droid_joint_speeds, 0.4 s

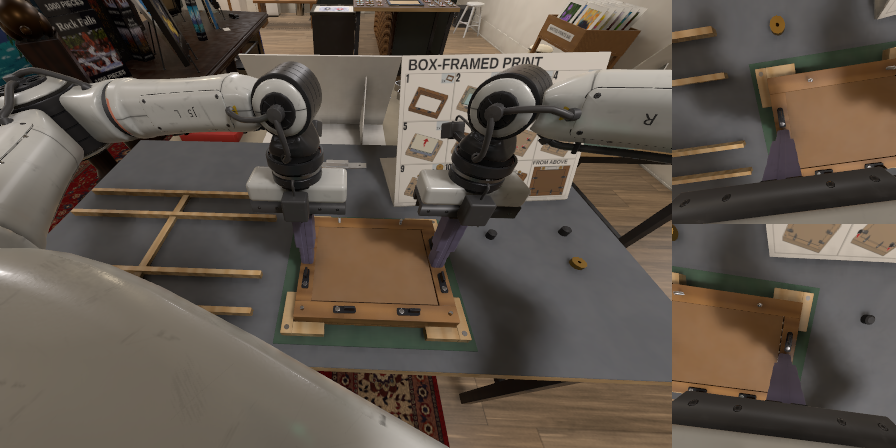R joints 108 12 -108 89 -67 81 48, 426 -25 49, -10 -5 -99, 40 -92 0, 0. L joints 85 53 -80 126 -83 96 98, 334 185 48, -9 -4 -99, 40 -92 0, 0. Torso joints 306. Base. Camera 139 34 421, 58 28 -77, 44 -90 0

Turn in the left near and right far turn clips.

[0.04, 0.00, 0.04, -0.02, 0.02, 0.04, -0.01, 0.87, 0.05, -0.01, 0.04, 0.01, 0.08, 0.05, 0.03, 0.87, 0.000, 0.000, 0.000, 0.000]
